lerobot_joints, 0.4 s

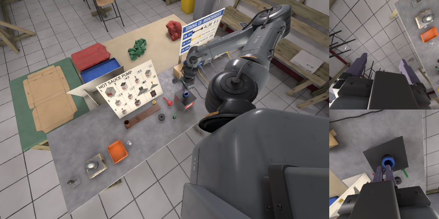R joints 79 120 -120 120 -52 -13 -132, 118 -550 1003, 0 0 -100, -58 81 0, 12. L joints -29 130 30 117 -69 28 142, 423 358 1284, 0 0 -100, 0 -100 0, 94. Torso joints 768. Base. Head -79 66. Camera 171 -59 1718, 8 -40 -91, -98 -19 0
{"right_j1.pos": 79.3, "right_j2.pos": 120.3, "right_j3.pos": -120.1, "right_j4.pos": 119.8, "right_j5.pos": -52.4, "right_j6.pos": -13.3, "right_j7.pos": -132.2, "right_grip.pos": 13, "left_j1.pos": -28.6, "left_j2.pos": 129.7, "left_j3.pos": 29.9, "left_j4.pos": 116.8, "left_j5.pos": -68.6, "left_j6.pos": 27.7, "left_j7.pos": 142.1, "left_grip.pos": 100, "t1.pos": 768.3, "forward.pos": 0.0, "left.pos": 0.0, "turn_left.pos": 0.0, "pan.pos": -79.1, "tilt.pos": 65.7}

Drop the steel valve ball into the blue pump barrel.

{"right_j1.pos": 78.3, "right_j2.pos": 121.9, "right_j3.pos": -121.1, "right_j4.pos": 120.9, "right_j5.pos": -50.7, "right_j6.pos": -14.0, "right_j7.pos": -133.4, "right_grip.pos": 0, "left_j1.pos": -28.6, "left_j2.pos": 129.7, "left_j3.pos": 29.9, "left_j4.pos": 116.7, "left_j5.pos": -68.6, "left_j6.pos": 27.7, "left_j7.pos": 142.1, "left_grip.pos": 100, "t1.pos": 768.2, "forward.pos": 0.0, "left.pos": 0.1, "turn_left.pos": 0.0, "pan.pos": -79.1, "tilt.pos": 65.7}
